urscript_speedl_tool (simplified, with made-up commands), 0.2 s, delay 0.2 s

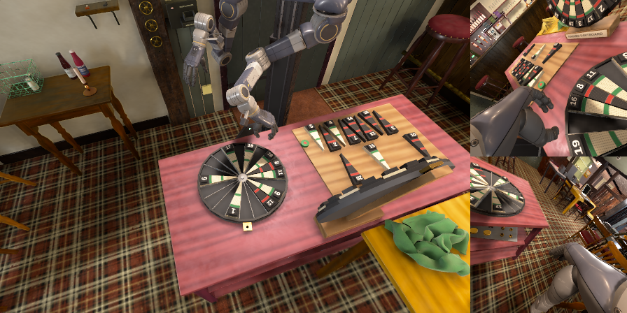R -194 703 974, 0 100 0, -50 0 -87, 96, tips 15 -12 123, 21 106 124, 4 106 125, -13 107 122, -28 104 102. L 105 785 663, -1 100 0, -100 -1 6, 36, tips 15 -21 124, 24 -72 126, 7 -72 125, -10 -40 64, -22 -40 57. Base. Camera 887, -2 82 58, 100 3 0

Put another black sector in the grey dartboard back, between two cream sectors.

right: speedl(in_tool([0.000, 0.000, 0.000, 0.00, 0.00, 0.00]), a=5)
right: rq_move(0)
right: set_thumb([0.000, 0.000, 0.000])
right: set_index([0.000, 0.000, 0.000])
right: set_middle([0.000, 0.000, 0.000])
right: set_ring([0.000, 0.000, 0.000])
right: set_little([0.000, 0.000, 0.000])
left: speedl(in_tool([-0.014, -0.231, 0.000, 0.03, 0.00, -0.68]), a=5)
left: rq_move(159)
left: set_thumb([0.000, 0.000, 0.000])
left: set_index([0.000, 0.000, 0.000])
left: set_middle([0.000, 0.000, 0.000])
left: set_ring([0.000, 0.000, 0.007])
left: set_little([0.000, 0.000, 0.000])
set_base([0.000, 0.000, 0.00])
